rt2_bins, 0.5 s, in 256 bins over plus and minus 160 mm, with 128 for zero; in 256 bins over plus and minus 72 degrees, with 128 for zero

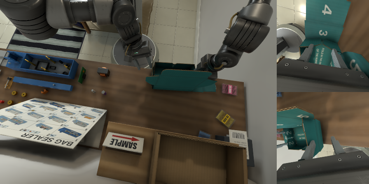R 511 -25 894, 37 23 -90, -20 -92 -32, 50. L 611 223 852, -3 -13 -99, 93 -36 2, 59. Base. Camera 781 -104 1456, -26 3 -97, 23 97 -3

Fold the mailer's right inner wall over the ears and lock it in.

0 140 162 110 128 128 128 138 128 128 128 128 128 128 117 128 128 128
